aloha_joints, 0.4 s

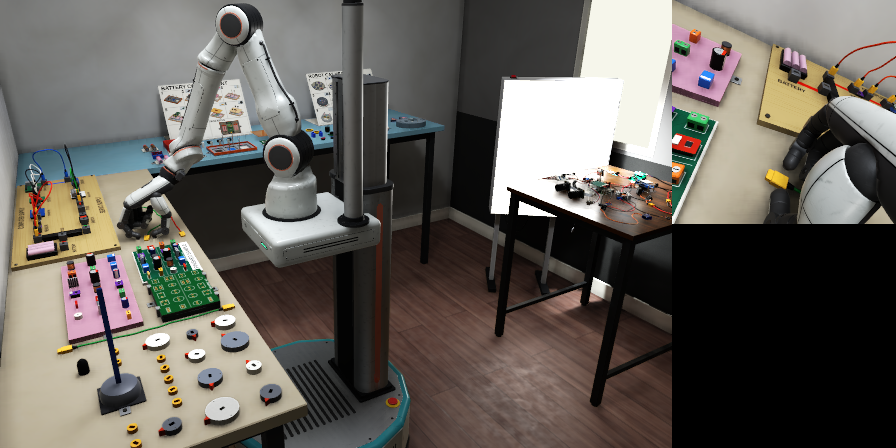R joints 44 13 142 -66 -29 59, 449 -212 848, 7 12 -99, 97 -25 4, 14, tips 24 42 154, 24 92 157, 9 62 105, -14 57 93, -30 56 85. Torso joints 529. Base. Camera 604 1379 1516, -41 -82 -39, -89 45 -2
[0.775, 0.235, 2.470, -1.146, -0.513, 1.030, 0.10, 0.024, 0.042, 0.154, 0.024, 0.092, 0.157, 0.009, 0.062, 0.105, -0.014, 0.057, 0.093, -0.030, 0.056, 0.085, 0.529, 0.000, 0.000, 0.000]

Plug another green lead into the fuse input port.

[0.775, 0.235, 2.470, -1.145, -0.513, 1.029, 0.01, 0.024, 0.050, 0.154, 0.025, 0.082, 0.157, 0.009, 0.062, 0.105, -0.014, 0.057, 0.094, -0.030, 0.056, 0.084, 0.529, 0.000, 0.000, 0.000]
